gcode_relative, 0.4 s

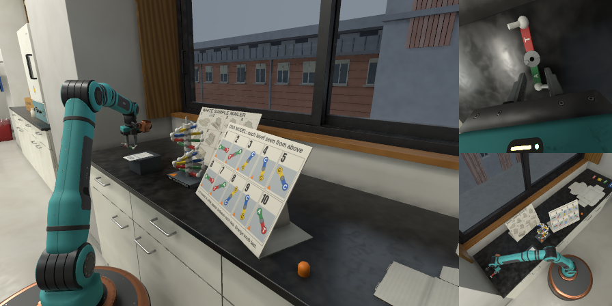R 517 723 830, -2 17 -99, 99 11 0, 38. Base. Camera 55 -887 1231, 58 76 -28, 79 -61 -1

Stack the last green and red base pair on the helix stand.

G91 G1 X-0.3 Y0.2 Z-5.9 A-0.1 B0.1 C0.0 S9.1
